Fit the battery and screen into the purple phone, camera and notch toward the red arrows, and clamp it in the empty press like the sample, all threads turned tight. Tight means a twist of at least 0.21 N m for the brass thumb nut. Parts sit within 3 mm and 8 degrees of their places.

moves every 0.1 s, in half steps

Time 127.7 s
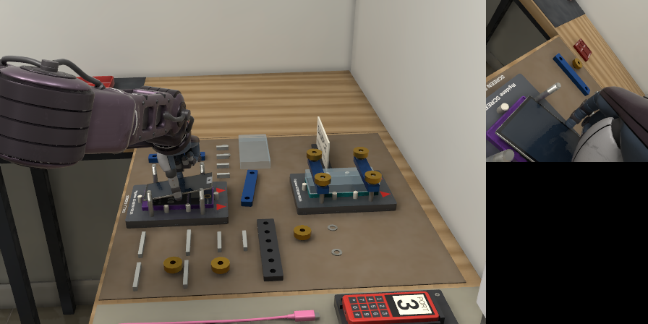C529 R469623454512599501495499600034t512507604i512570605m505536557r492534551l482534546e449555372

R497504501496500503500
R497510501496500505500
R499514502
R499512502497498501500
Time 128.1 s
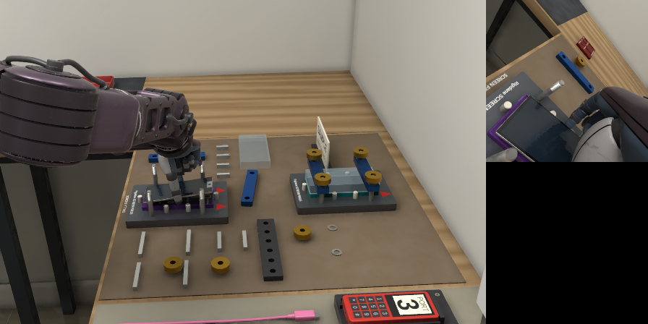C529 R469625454510599499495501600034t512507604i512570605m505536557r492534551l482534546e450555373

R496508503
R496504505
R496500505
hold
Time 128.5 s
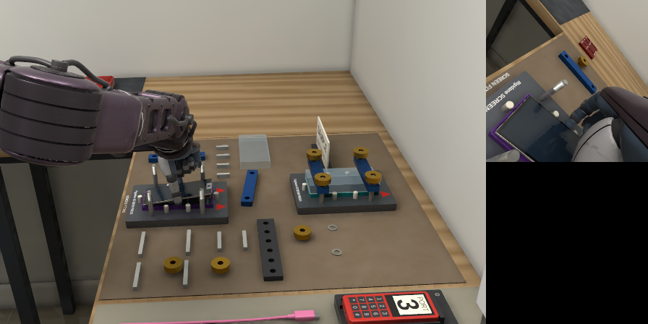C529 R469626455510599499494502600034t512507604i512570605m505536557r492534551l482534546e451556374

R497500501504500500500
R497500501506500501500
R496502498508500502500
R498502499505500503500
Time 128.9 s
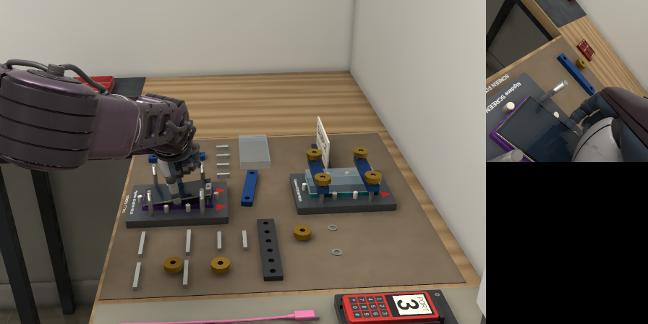C529 R468626455510600503494498600034t512507604i512570605m505536557r492534551l482534546e450556373

R498502499504500502500
Rt500503500i500496500
Rt500501500i500499500
Rt500499500i500501500
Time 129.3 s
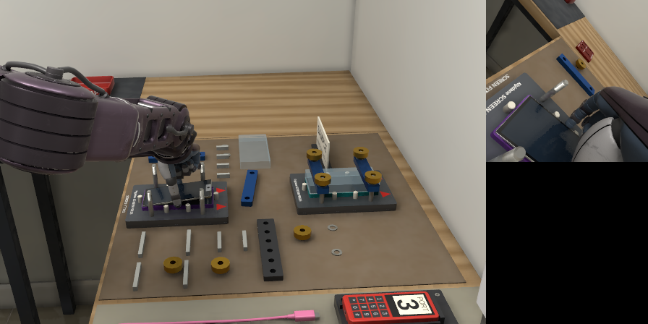C529 R468627455509600504494497600035t512506604i512571605m505536557r492534551l482534546e450557372

Rt500497500i500503500
Rt500496500i500504500
Rt500498500m500500501r500500501
Rm500500503r500500502l500500501
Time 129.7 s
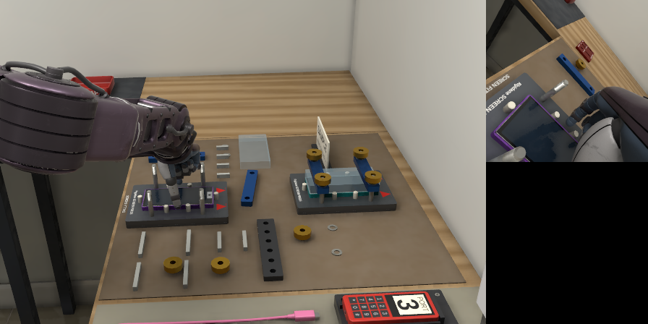C529 R468627455509600504494497600040t512503604i512575605m505536558r492534551l482534546e450557372

Rm500500504
R499498502499500502500r500500502l500500501
R504492502496500509500m500500502l500500501
R508488502492500516500t500506500i500495500r500499503l500499503
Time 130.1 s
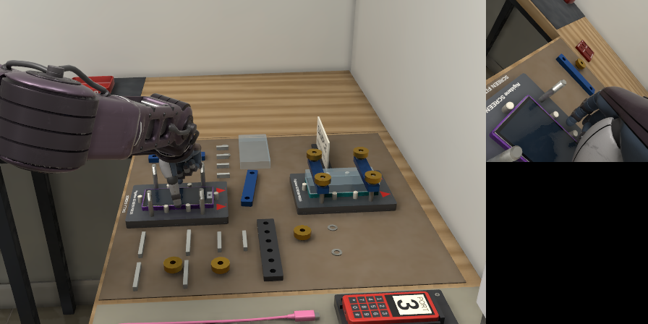C529 R469626454507600503494498600040t512503604i512575605m505536562r492534553l482534547e450557373

R507490503493500515500t500512500i500489500
Rt500501500i500499500
R502500501t501504500i501496500m500500499r500501499l500500499
Rt500502500i500496500m500500501r500501500l500500501
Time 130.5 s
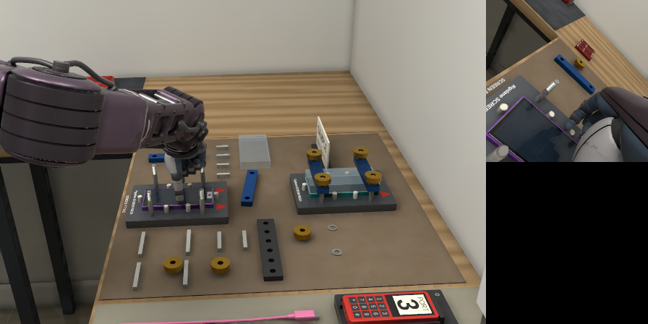C529 R470625455501600500495500600030t513510605i513568606m505536562r492534555l482533549e451556374

Rt500503500i500496500
R499502502t500504500i500497500m500500501
R499506502i500496500l501500500
R499510502t500504499i501494499m500500498r500500498l501500498
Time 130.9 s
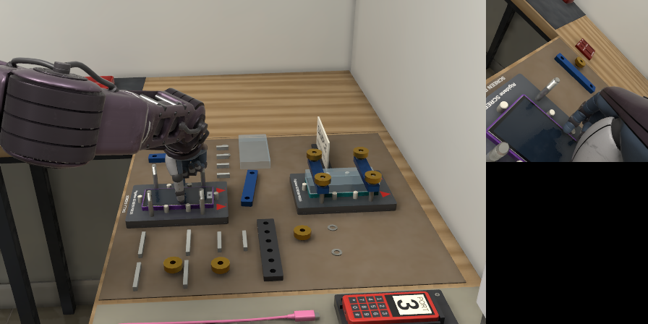C529 R470626455501600500494500600023t513514605i513563606m505536563r492534556l482533550e451557375

R497510501t500502500i500497500m500500499r500499500l500500499
R497508501i500502500
Rt500499500m500500501l500500501
R497502501
R496498503t500499500i500504500
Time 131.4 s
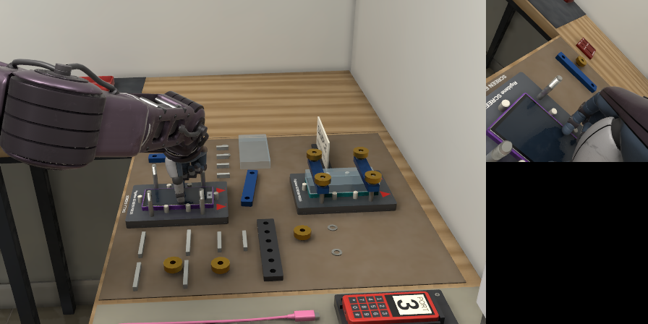C529 R470627455501600500495500600021t513516604i513561605m505536562r492533555l482533550e451557375

R497492501
R496482500
R496476500i500499500
hold
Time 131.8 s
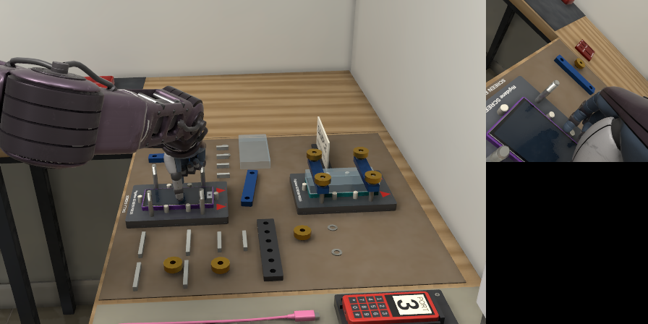C529 R469624455501600500494500600023t513515604i513565605m505536562r492533555l482533550e451556374

R497492501
hold
hold
hold
R503478508500506500500t500488500i500512500
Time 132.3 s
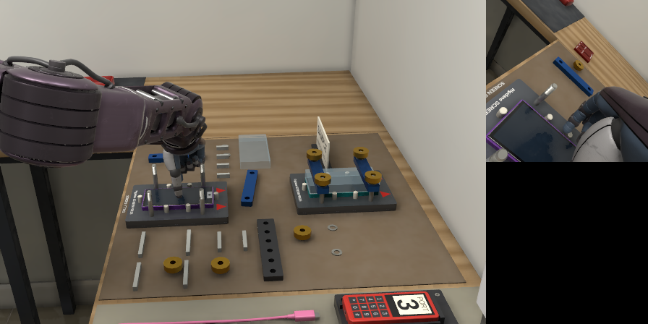C529 R469623454501600500495500600023t513514604i513564605m505536562r492533555l482533550e451556374

R508460515500512500500t500485500i500515500
R516454527500524500500i500513500
R522464539499534502500e515474525
R525476545499542502500e520474533
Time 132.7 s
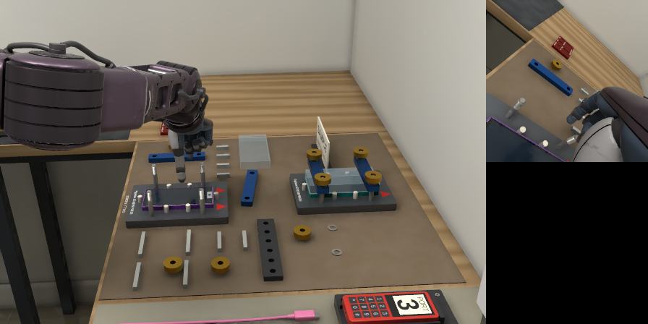C529 R473616460500600500512500599045t512500604i513579605m505536562r492533555l482533550e452552376

R529484547500544500500
R527492546500544500500
R527496546501542498500
R527500546500542500500
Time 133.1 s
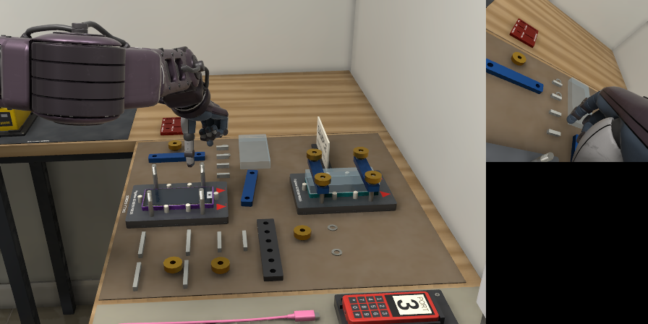C529 R479614468500600500539500592045t513500604i513579605m505536562r492533555l482533550e456550384

R527502546500542500500
R527504546500544500500
R525504545501544498500
R527506546501544498500
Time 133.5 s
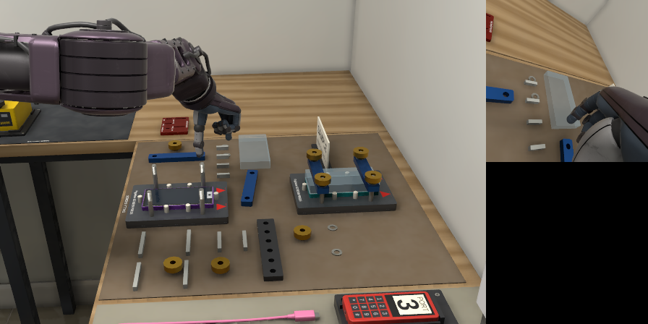C529 R484615477500600500564500577045t513500604i513579605m505536562r492533555l482533550e460552393

R527508546500542500500
R527508546500542500500
R527510546500542500500e513508568
R527510546501542498500
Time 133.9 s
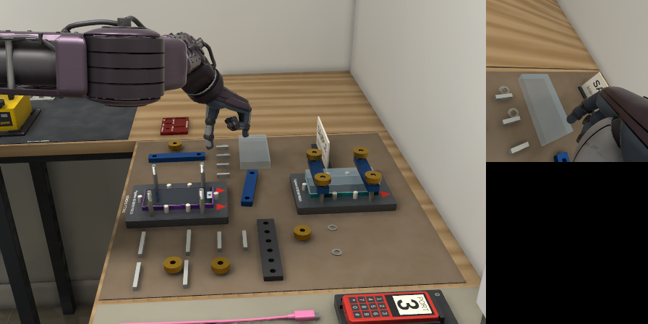C529 R490617485499600500582501557045t513500604i513579605m505536562r492533555l482533550e463554405

R525512545501542498500
R525512545501544498500
R527514546498544499500
R527514546498542499500
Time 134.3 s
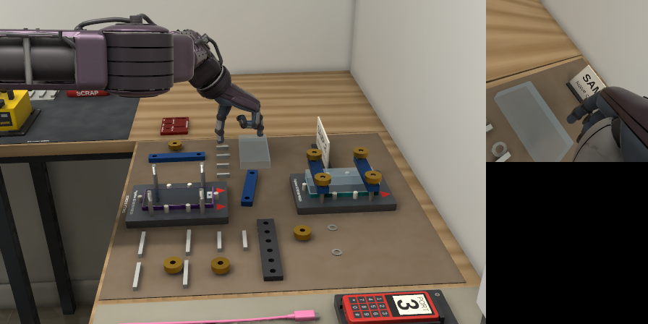C529 R496620494499600500595501531045t513500604i513579605m505536562r492533555l482533550e464557419

R525514545500542500500
R524518542501540498500
R522520537501534498500
R513514524501522498500
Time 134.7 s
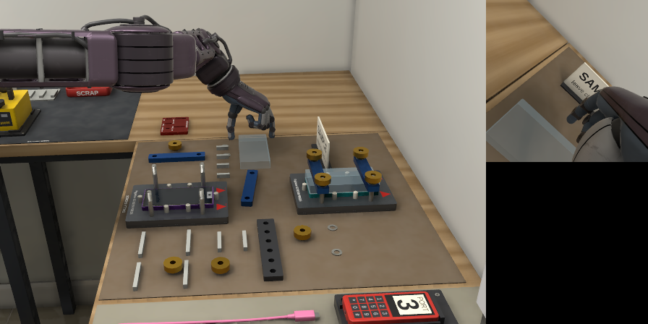C529 R501623501499600500600501508045t513500604i513579605m505536562r492533555l482533550e462562434

hold
hold
hold
hold
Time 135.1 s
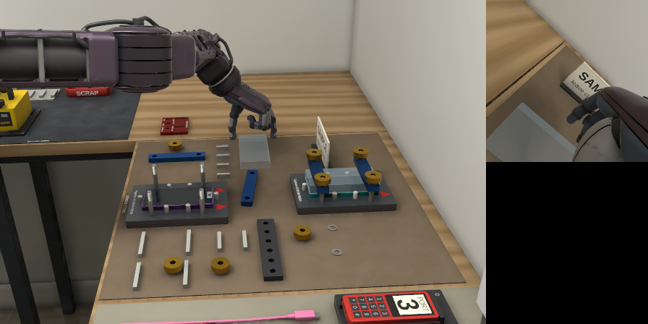C529 R501624502500600501600500504045t513500604i513579605m505536562r492533555l482533550e461562436

R497508501498500499500e498498504
R497518501e498504510
R497526501
R498528499
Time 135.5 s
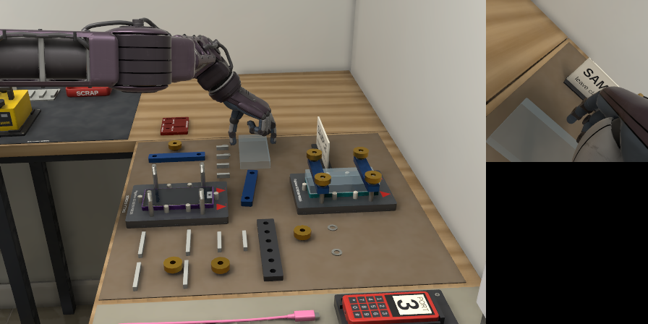C529 R501627502500600500600500504045t513500604i513579605m505536562r492533555l482533550e461563438

R498526499
R497522501
R496514503
hold
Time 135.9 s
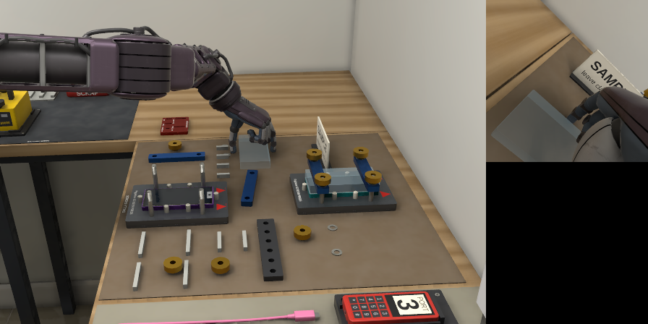C529 R501631502500600500600500504045t513500604i513579605m505536562r492533555l482533550e460566438

hold
Rt500506500i500495500
hold
Ri500495500
Rt500504500i500495500
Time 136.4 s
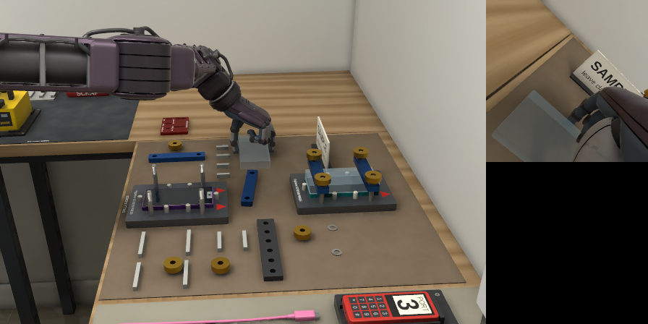C529 R501631502500600500600500504037t513505604i513574605m505536562r492533555l482533550e460566438

Rt500504500i500499500
Rt500499500
Rt500505500i500494500m500500499r500501499
Rt501511500i501487500m500500498r500500498l500500498
R498496499t501516499i501483499m500500497r500500497
R498482499i501485499m500500497l501500498
R496464498500498500500t501517499i501484499m500500497r500500498l501500498
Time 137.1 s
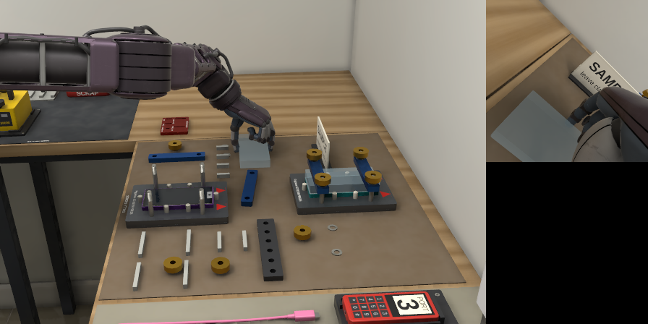C529 R501630502500600500600500504035t513507604i513572605m505536559r492533553l483533548e461566438

R491442491500490500500m500500497r500500498
R482430478500478500500r500500498l500500498
R476430467500468500500m500500497r500500498l500500498e517448426
R470438460500462500500
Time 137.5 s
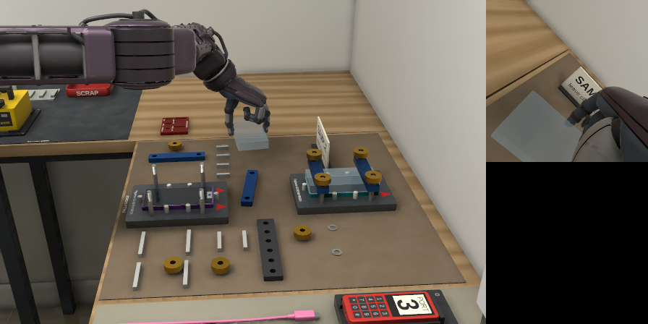C529 R498618498500600500598500519035t513507605i513572605m505536556r492533550l483533546e463558429

R469450457500458500500m500500498r499500498l500500498
R467458456500458500500
R467464456500458500500m500501498r500501498l500501499
R467468456500458500500
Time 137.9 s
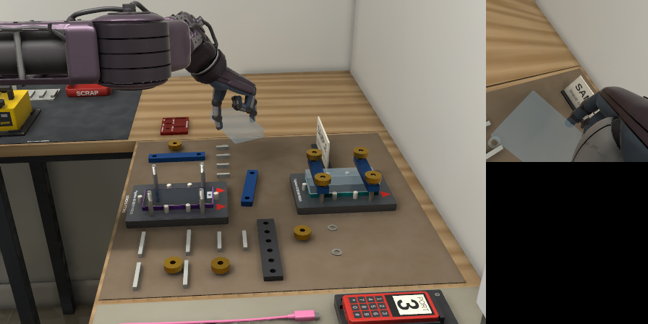C529 R492610489500600500589499545035t513507605i513572605m505537553r492534548l482534544e464552413

R468472459499458502500
R469474457499458502500
R468478459500458500500r499501499l500501499e486482431
R467482456500458500500e483482437
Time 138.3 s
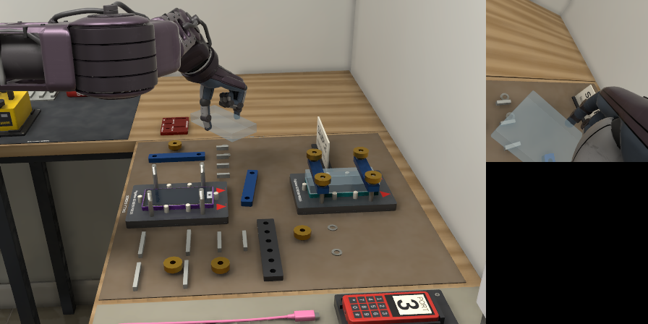C529 R487606481500600500573499568035t513507605i513572605m505537553r492535547l482535543e462549400

R469484457500460500500
R469486457500458500500
R468490459500458500500
R467496458497458501500
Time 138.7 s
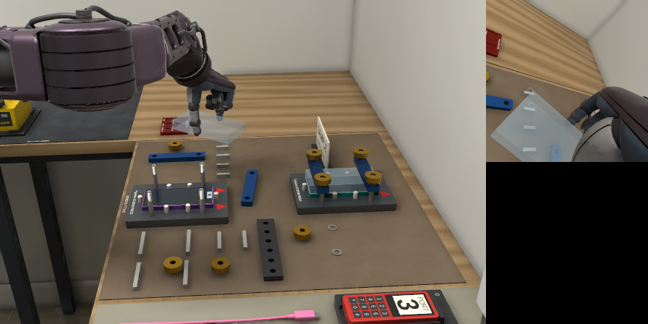C529 R482604473500600501554499584035t513507605i513572605m505537553r491535547l482535543e458548388

R469498457497460501500
R469502457500458500500
R469508457500458500500
R467516458500458500500
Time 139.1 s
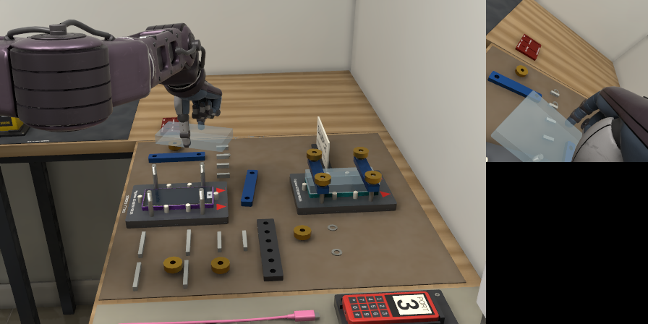C529 R475605464500600500526500596035t513507605i513572605m505537553r491535547l482535543e454549379

R468526459500458500500
R470538460500458500500
R473556463500464500500e486522478
R479570470498470499500e493524488
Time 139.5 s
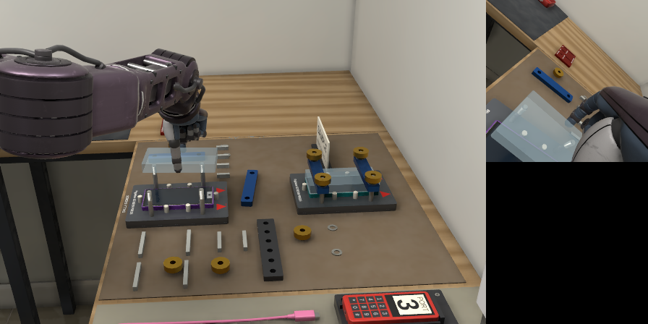C529 R470613456500600501501499600035t513507605i513572605m505537553r491535547l482535543e450553373

R486568482498482499500e500520500
R493556492
R496530498500498500500
hold
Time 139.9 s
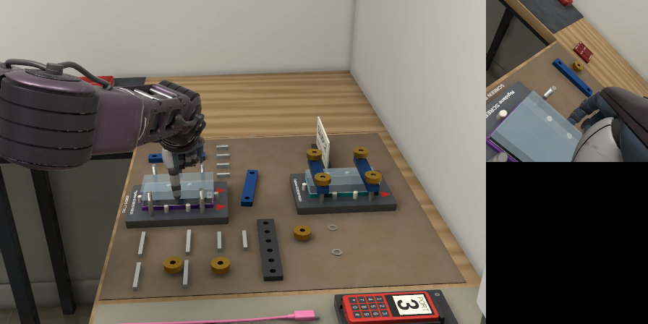C529 R469623454500600500495500600035t513507605i513572605m505537553r491535547l482535543e450556373

hold
hold
R497502501499500502500
R497508501497498501500
R497510501
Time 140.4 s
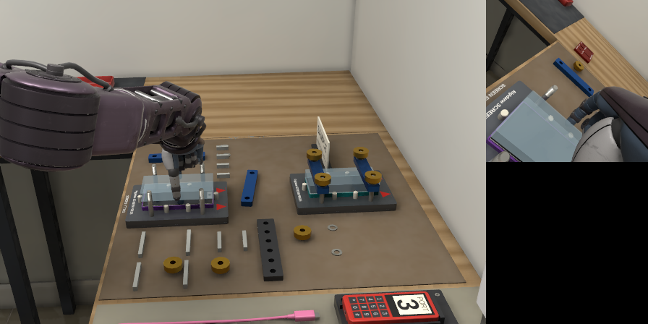C529 R469623454500600500495500600035t513507605i513572605m505537553r491535547l482535543e451557374

R497506501
R497504501
R497504501
R499504502
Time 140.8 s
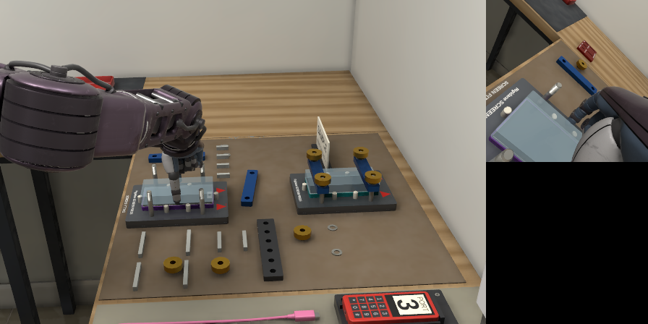C529 R469625454500600499494501600035t513507605i513572605m505537553r491535547l482535543e451557374

R499502502
hold
R497500501
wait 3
Rt500508500i501492500r500501500
Rt501500500i500499500r500500499
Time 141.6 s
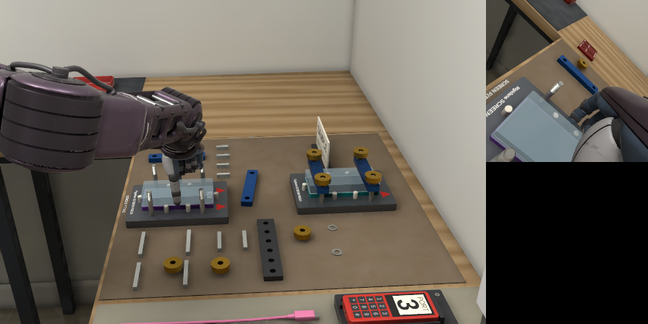C529 R469626454500600499494501600035t513507605i513572605m505537553r491535547l482535543e451558374

Rt500498500i500502500r500499500
Rt500496500i500504500r500499500
Rt500496500i500504500
Rr500501500
Rt500498500m500499504r500500503l500500502
